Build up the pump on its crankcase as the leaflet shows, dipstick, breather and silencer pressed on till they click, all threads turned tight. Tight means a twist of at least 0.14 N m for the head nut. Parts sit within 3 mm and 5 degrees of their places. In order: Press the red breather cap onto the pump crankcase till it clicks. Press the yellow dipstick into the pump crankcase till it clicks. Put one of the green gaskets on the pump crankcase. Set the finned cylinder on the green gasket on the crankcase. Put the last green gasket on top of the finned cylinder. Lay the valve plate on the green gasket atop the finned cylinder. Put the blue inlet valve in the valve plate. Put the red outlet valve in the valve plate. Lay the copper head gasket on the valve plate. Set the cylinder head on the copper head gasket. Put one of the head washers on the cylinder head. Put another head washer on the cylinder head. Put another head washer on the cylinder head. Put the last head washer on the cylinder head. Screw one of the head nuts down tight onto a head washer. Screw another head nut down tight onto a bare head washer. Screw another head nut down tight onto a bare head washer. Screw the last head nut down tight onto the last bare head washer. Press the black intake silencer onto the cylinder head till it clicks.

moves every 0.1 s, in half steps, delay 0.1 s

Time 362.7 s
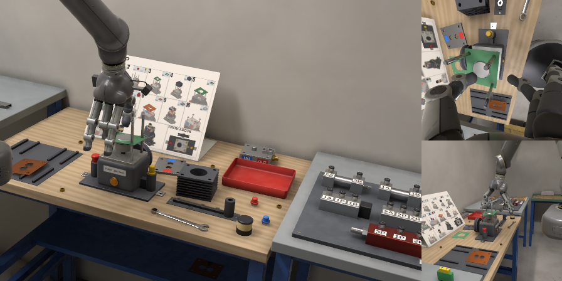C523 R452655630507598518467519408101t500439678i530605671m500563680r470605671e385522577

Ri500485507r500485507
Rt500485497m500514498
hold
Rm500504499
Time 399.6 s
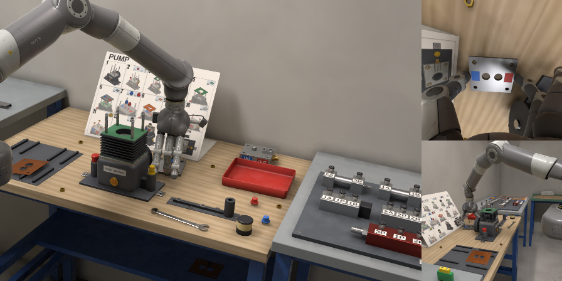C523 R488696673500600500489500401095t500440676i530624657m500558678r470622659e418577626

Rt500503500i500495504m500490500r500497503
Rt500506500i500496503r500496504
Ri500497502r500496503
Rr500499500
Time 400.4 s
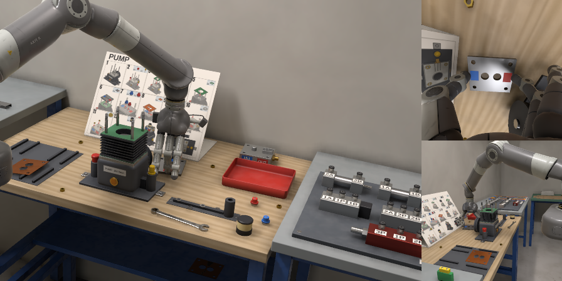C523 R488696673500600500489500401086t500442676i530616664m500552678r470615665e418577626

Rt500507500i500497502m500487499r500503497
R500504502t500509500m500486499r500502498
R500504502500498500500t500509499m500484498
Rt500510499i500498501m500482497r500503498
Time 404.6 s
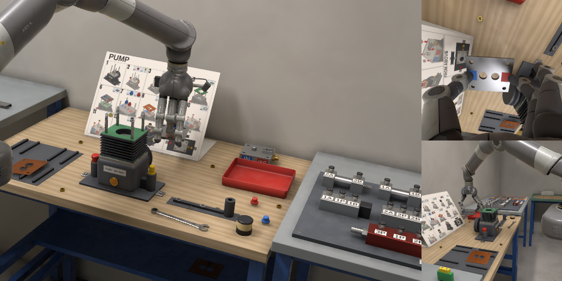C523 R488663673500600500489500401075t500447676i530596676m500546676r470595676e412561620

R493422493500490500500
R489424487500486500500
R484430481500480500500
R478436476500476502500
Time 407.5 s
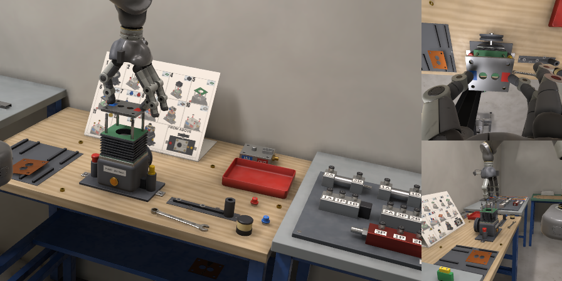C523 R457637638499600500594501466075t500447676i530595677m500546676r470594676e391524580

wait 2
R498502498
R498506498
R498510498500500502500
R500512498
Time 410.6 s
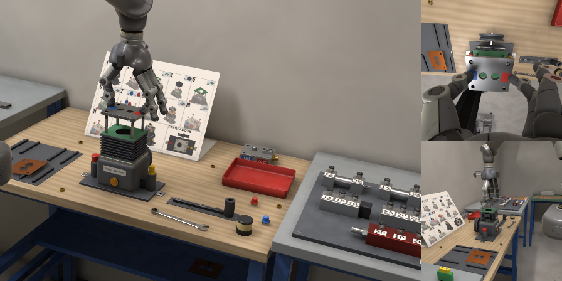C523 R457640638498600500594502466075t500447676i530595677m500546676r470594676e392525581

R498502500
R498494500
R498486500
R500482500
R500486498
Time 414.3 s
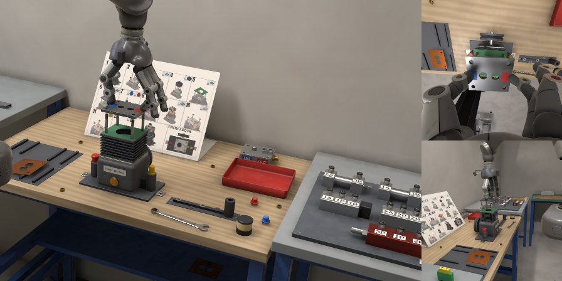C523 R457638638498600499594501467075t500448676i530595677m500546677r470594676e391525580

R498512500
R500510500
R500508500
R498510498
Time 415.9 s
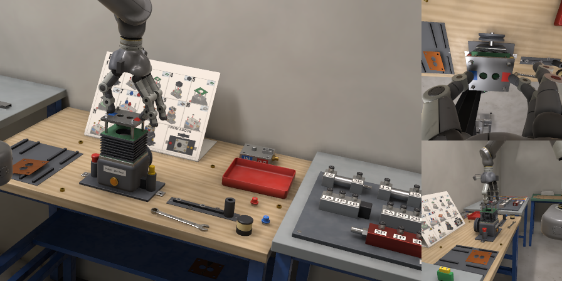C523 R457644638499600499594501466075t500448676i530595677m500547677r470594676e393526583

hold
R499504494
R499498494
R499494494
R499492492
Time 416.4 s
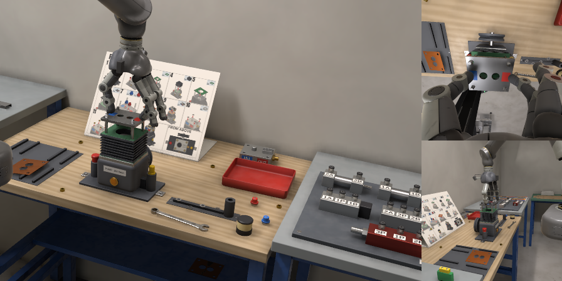C523 R457644638499600499594501466075t500448676i530595677m500547677r470594676e393526583

R499496492
R499502492
R499508492
R499510492
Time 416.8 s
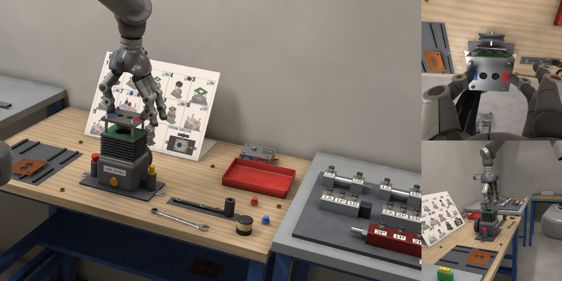C523 R457644638499600499594501466075t500448676i530595677m500547677r470594676e393526583

hold
hold
R499504492
R499500492
R499496490
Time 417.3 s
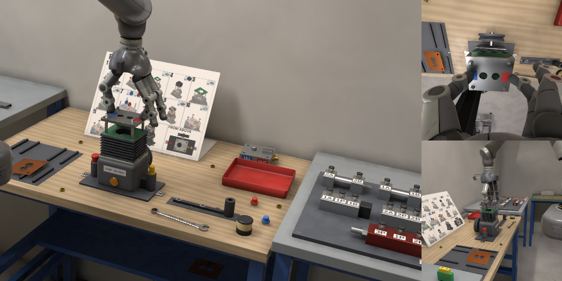C523 R457644638499600499594501466075t500448676i530595677m500547677r470594676e393526583

R499492490
R499496490
R499502490
R501508490
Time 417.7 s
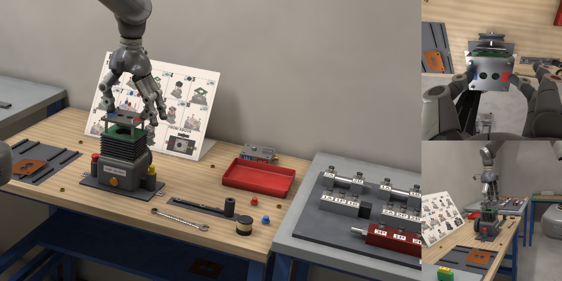C523 R457644638499600499594501466075t500448676i530595677m500547677r470594676e393526583

R501510490
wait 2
R499504490
R499500490
R499496490
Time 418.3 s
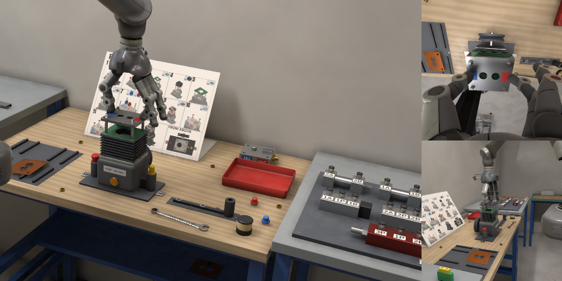C523 R457644638499600499594501466075t500448676i530595677m500546677r470594676e393526583

R499492490
R497490488
hold
R497500488
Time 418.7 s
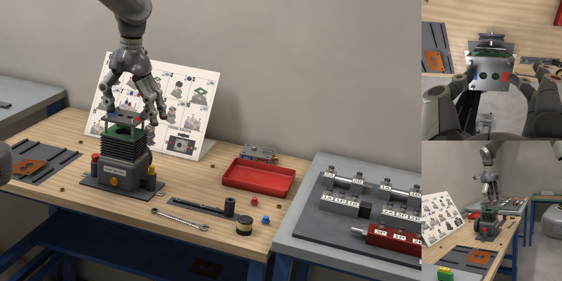C523 R457644638499600499594501466075t500448676i530595677m500547677r470594676e392525582

R497506490
R497510490
R499510490
R499506490
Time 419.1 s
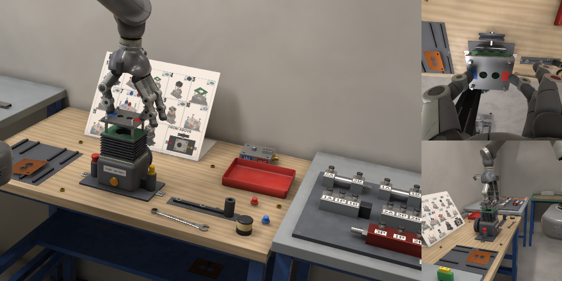C523 R457645638499600499594501466075t500448676i530595677m500546677r470594676e393526583

hold
hold
hold
R499508490
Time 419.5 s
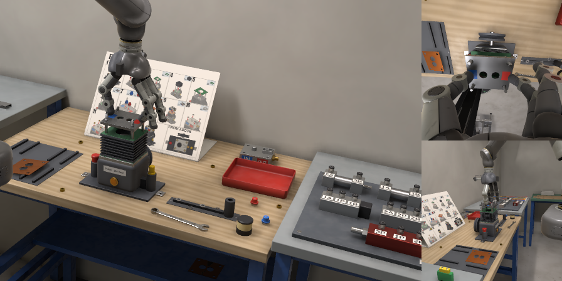C523 R457646638499600499594501466075t500448676i530595677m500546677r470594676e393526583

R499518490
R499528490
R497538490
R499538492t500526495m500461487
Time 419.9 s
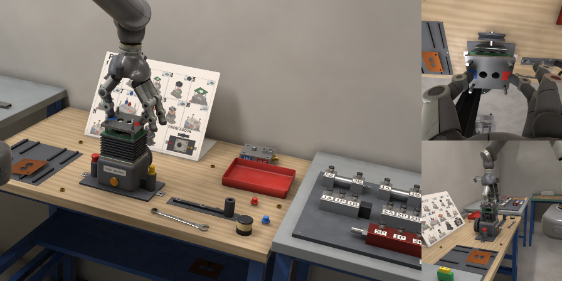C523 R457650638499600500594501466075t500448676i530595677m500546677r470594676e394527585

R499524492
hold
hold
R499500492
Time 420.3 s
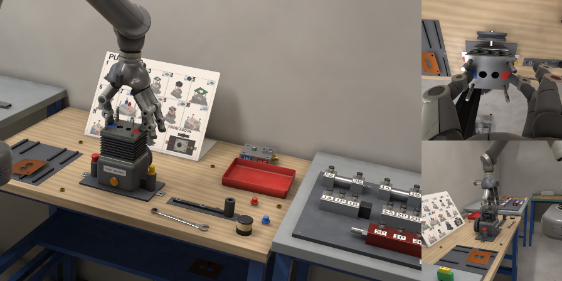C523 R457653638499600499594501466075t500447676i530595677m500546676r470594676e395528586

hold
R499502492t500521497m500471492
Rt500507499m500490498
Rt500499500m500501501
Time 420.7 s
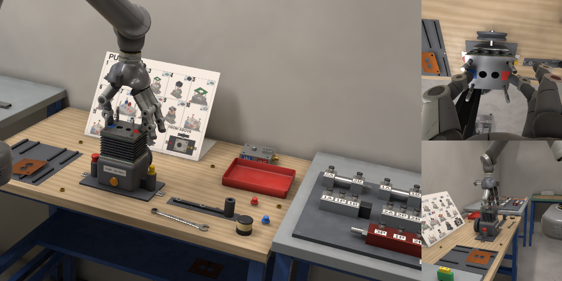C523 R457653638498600499594501466076t500447676i530595677m500546676r470594676e395528586

Rt500498500m500502501
Rt500496501m500504502
Rt500495501m500505501
Rt500489500i500515492m500515500r500514493
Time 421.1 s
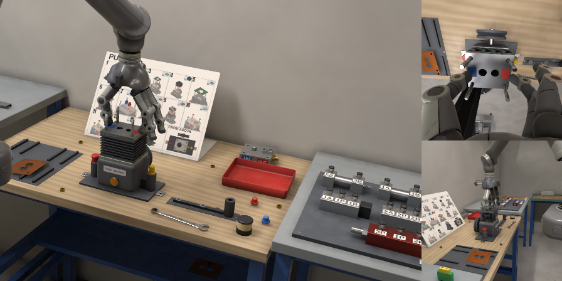C523 R457653637499600499594501466083t500443677i530595677m500550678r470594676e395528586

Rt500490500i500520488r500520489
Rt500493499i500520487r500520488
Rt500498499i500516489r500516489
Ri500511492m500501500r500511491
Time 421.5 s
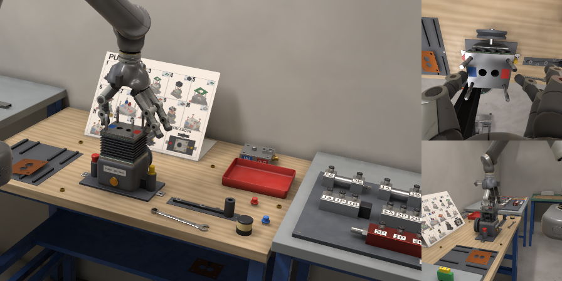C523 R457653637499600498594501467104t500435676i530618663m500562678r470617663e395528586

Ri500507495
Rr500504497
Ri500501499
hold
Ri500502498
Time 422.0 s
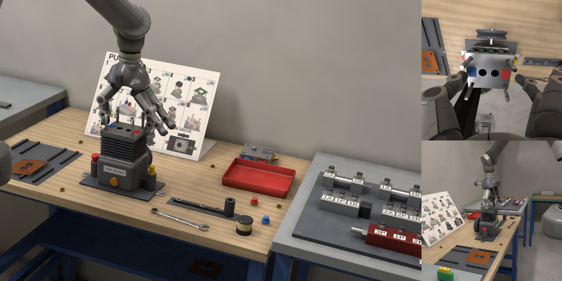C523 R457653637499600498594501467104t500435676i530623659m500563678r470625657e395528586

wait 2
R500484500t500508500i500502498m500491500
R500464500t500512500m500487500
R500438500m500487500
R500424498t500507500m500488495
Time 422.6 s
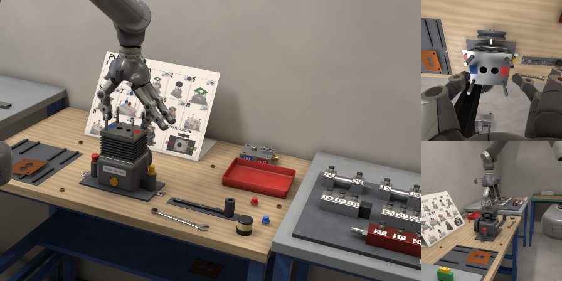C523 R457646637499600499594501467084t500444676i530622659m500551678r470625657e393526583

R500434500t500505500m500488489
R500454500t500505500m500486484
R500478502t500510492m500488488
Rt500512487m500490493
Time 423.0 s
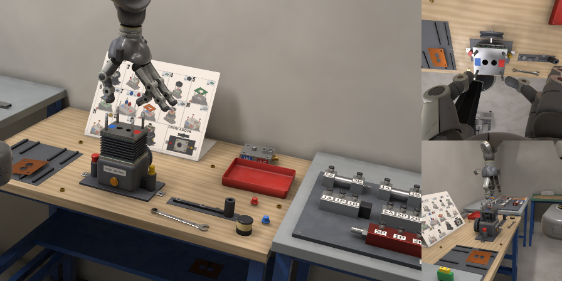C523 R457635637499600499594501466059t500451674i530622659m500533662r470625657e390524578

Rt500512484m500491498
Rt500511488m500494499
Rt500508494
Rt500506498
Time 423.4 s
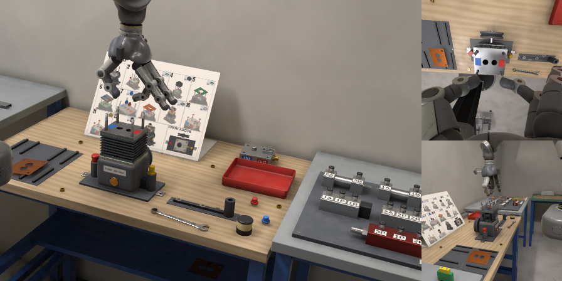C523 R457635637499600499594501467035t500467658i530622659m500525660r470625657e390524579

Rt500504500 B500500496
Rt500504500 B501500488
Rt500498501m500496499 B502500479
Rt500503500i500504497m500499500 B502500471
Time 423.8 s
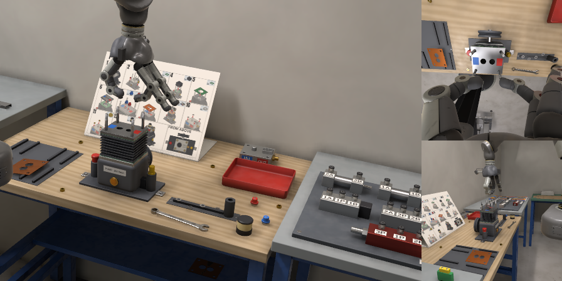C523 R460635634499600498593501463030t500471657i530622659m500524660r470625657e392524578

R502500498t500503500 B502500463
Rt500503500i500502498 B503500456
B504500448
B505500442
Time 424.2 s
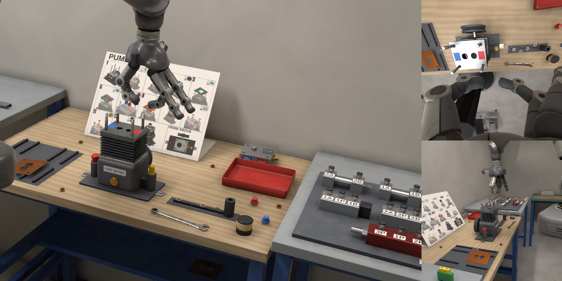C523 R473635621498600499588501452028t500473658i530625657m500524660r470625657e398524575

B505500436
B505500432
R502500498 B505500427
B505500424
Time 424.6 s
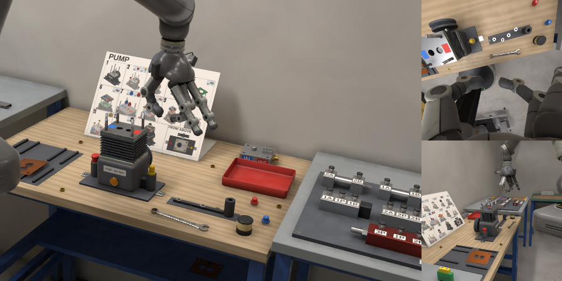C523 R490635599498600499576501435028t500473658i530625657m500524660r470625657e407524569

B506500422
B506500419
B506500418
B506499418
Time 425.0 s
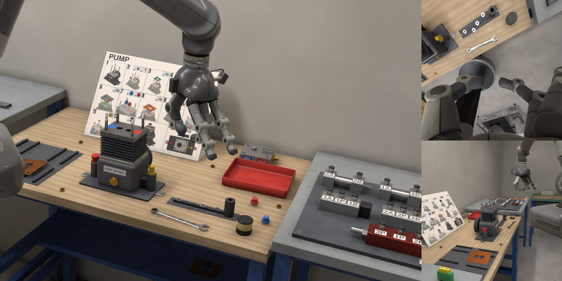C523 R503635568498600500557501418028t500473658i530625657m500524660r470625657e415524560

B506500420
B506500421
B506500423
B506500426
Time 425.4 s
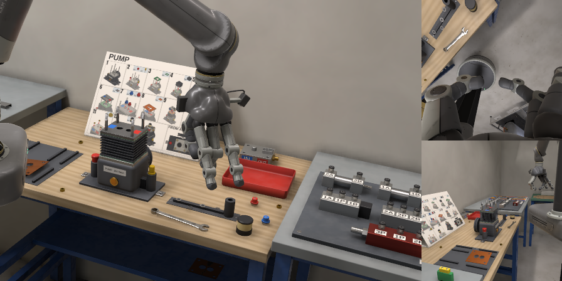C523 R508635536498600500536501407028t500473658i530625657m500524660r470625657e421524549

B505500432
B505500437
B504500443
R500500502 B504500449
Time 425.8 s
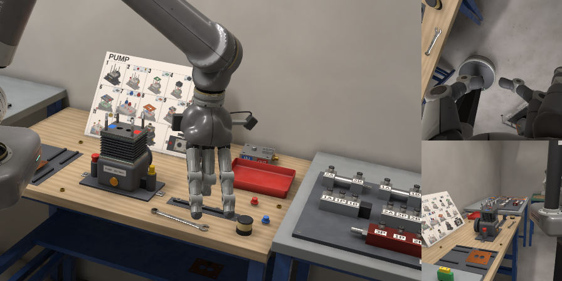C523 R507635509498600501517501402028t500473658i530625657m500524660r470625657e424524539

B503500456
B503500464
B502500472
B502500480
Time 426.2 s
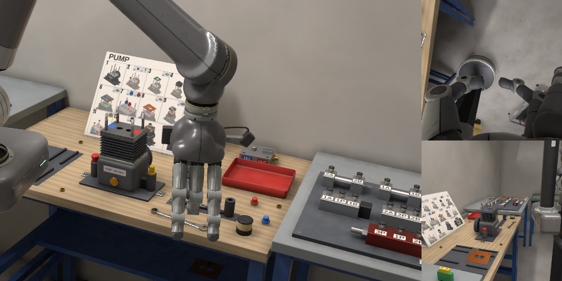C523 R503635494498600501506501400028t500473658i530625657m500524660r470625657e424524533

R500500502 B501500488
B501500497
B505500508
B513500522
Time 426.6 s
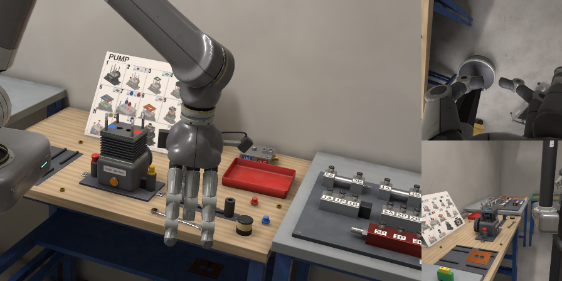C523 R503635493498600501504501400028t500473658i530625657m500524660r470625657e425524532

R504500502 B521501534
R504502504 B528501545
B533501553
R500500502 B538502562
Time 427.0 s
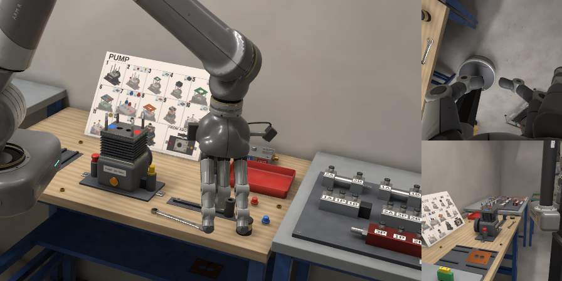C523 R520635509498600501518501402028t500473658i530625657m500524660r470625657e437524538

B542503570
B544503573
B545503573
B545503573
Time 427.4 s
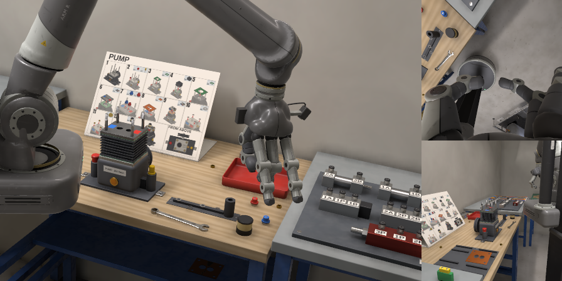C523 R543635541498600500539501408028t500473658i530625657m500524660r470625657e456524551

B543503571
B540503566
B536502558
B530502548
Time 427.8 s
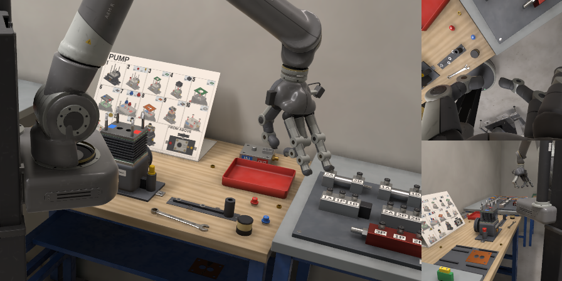C523 R557635575498600499557501418028t500473658i530625657m500524660r470625657e470524566

B524501539
R498498498 B517501527
B509501515
R500500496
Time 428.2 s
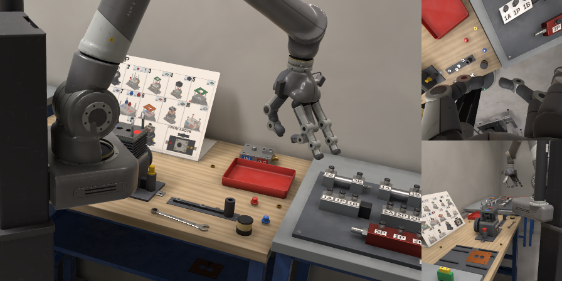C523 R562635590498600499564501423028t500473658i530625657m500524660r470625657e475524573

hold
R500500498
hold
hold
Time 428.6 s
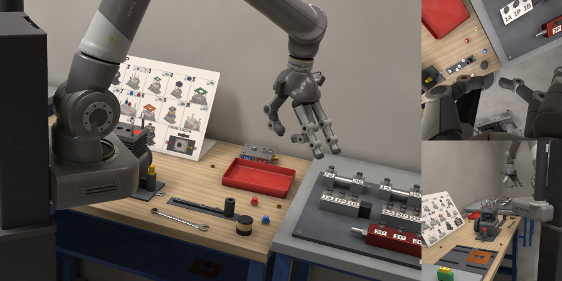C523 R562635589498600499564501423028t500473658i530625657m500524660r470625657e475524573

hold
R498508502500488500500
R498518504500474500500
R497532506500454500500
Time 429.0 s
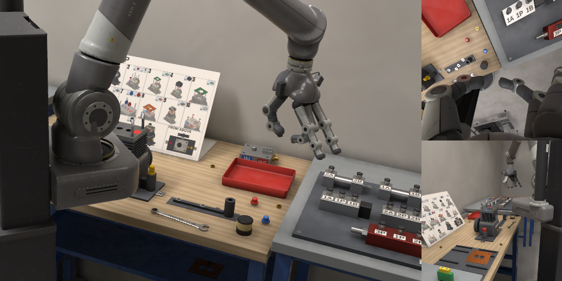C523 R561637590498600499571501430028t500473658i530625657m500524660r470625657e476524573

R495544511500436500500
R493554513500422498500
R493560513502414498500
R493562513502410500500
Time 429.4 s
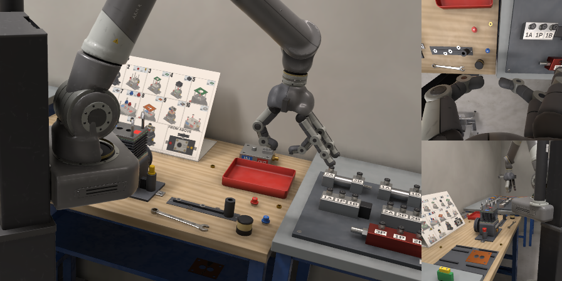C523 R560649592499600499598501479028t500473658i530625657m500524660r470625657e480526574

R493562513500410500500
R493562513502410500500
R493562513502412500500
R495566513502414498500
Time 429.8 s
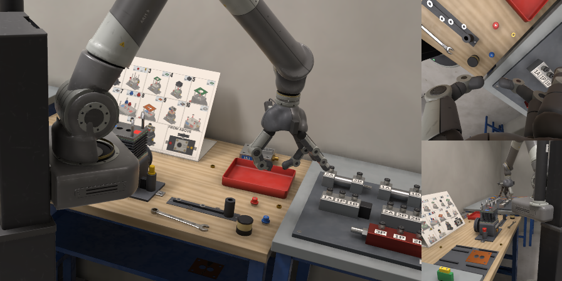C523 R559662595500600499589501546028t500473658i530625657m500524660r470625657e487529574

R493576513502414500500
R493582513502422500500
R495584511502432500500
R497566506500452500500
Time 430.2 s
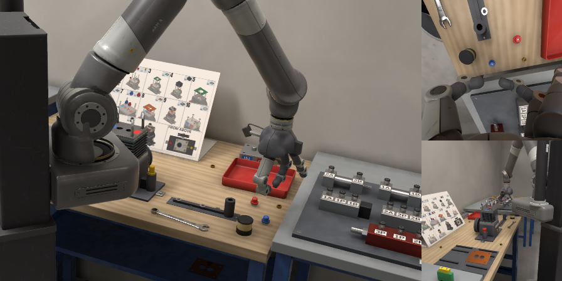C523 R557680598500600500547500588028t500473658i530625657m500524660r470625657e498536574

R496542504500470498500
R498518502502486498500
hold
R500500500
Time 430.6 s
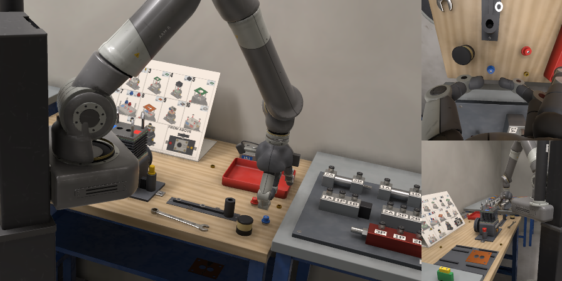C523 R557686598500600500534500594028t500473658i530625657m500524660r470625657e502538574

R500500500
hold
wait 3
R500508500
R502520500
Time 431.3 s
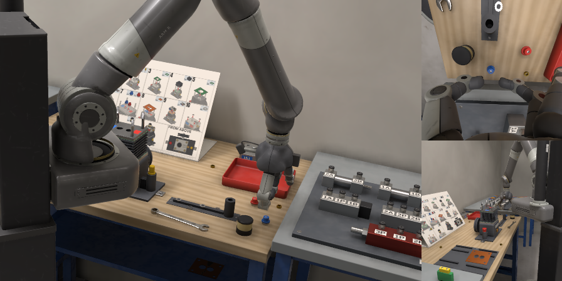C523 R557687598500600500534500594028t500473658i530625657m500524660r470625657e502539575

R502536498498500500500
R502548498
R502548500
R500540500
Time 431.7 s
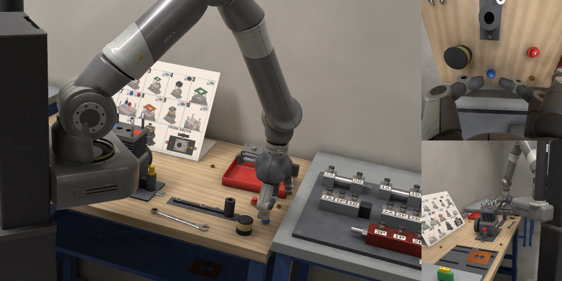C523 R557696598500600499534501594028t500473658i530625657m500524660r470625657e508544577

R500524498
R500512500
R500504500
hold
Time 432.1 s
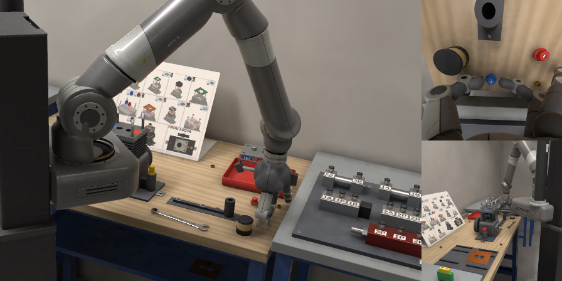C523 R557700598500600500534500594028t500473658i530625657m500524660r470625657e510546578

R500500500
hold
Rt500504500m500496500
hold
Rt500504500m500495500
Rt500504500m500495500
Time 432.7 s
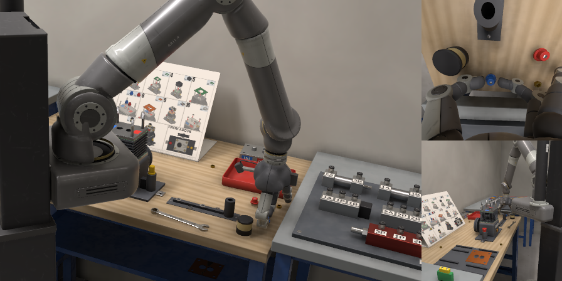C523 R557700598500600500534500594022t500476658i530625657m500521660r470625657e510546578

Rm500495500
Rt500504500m500495500
Rt500501500m500499500
Rt500501499i500498501m500497499r500499501
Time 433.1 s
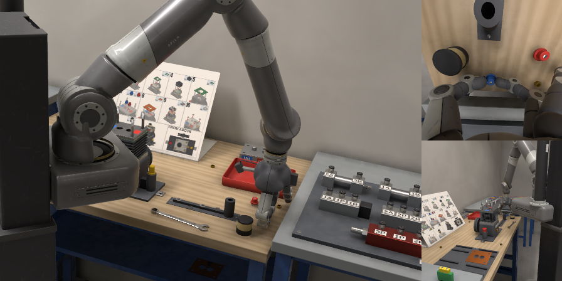C523 R557700598500600500534500594015t500478659i530625657m500517661r470625657e510546578

Rt500502498i500494505m500494497r500495504
Rt500504497i500493506m500492496r500493506
Ri500492506r500492506
Rt500506498i500492506m500491496r500492506
